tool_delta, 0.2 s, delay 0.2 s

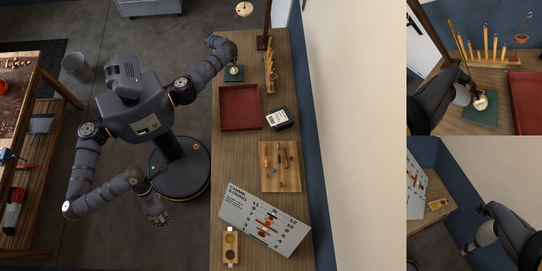R -303 1161 173, 0 100 0, 43 0 -90, 96, tips 15 -12 123, 21 106 124, 4 106 125, -13 107 122, -28 104 102. L 23 1498 1133, 21 90 -38, -88 0 -48, 0, tips 14 -36 124, 16 -56 125, 7 -45 63, -10 -43 56, -22 -42 51. Camera 2424, -11 92 38, 99 12 0

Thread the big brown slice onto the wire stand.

R501500500500500500500 L479500544500499500500t502486495i502513495m500500500r500500500l500500500
